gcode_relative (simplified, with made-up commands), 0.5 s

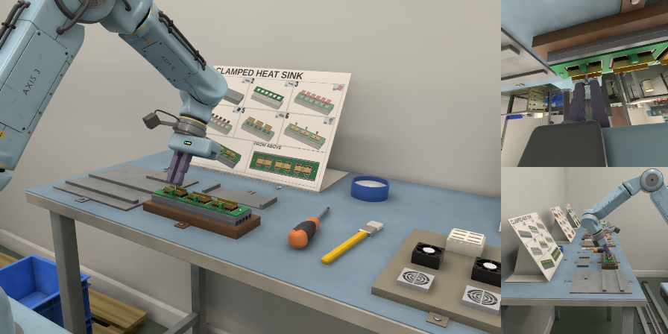R 460 -60 66, -50 1 -87, -1 -100 0, 8. Base. Camera -156 -639 335, 81 52 -28, 54 -84 2

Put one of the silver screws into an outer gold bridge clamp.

G91 G1 X1.4 Y0.5 Z-8.8 A-0.1 B1.5 C0.0 S7.3
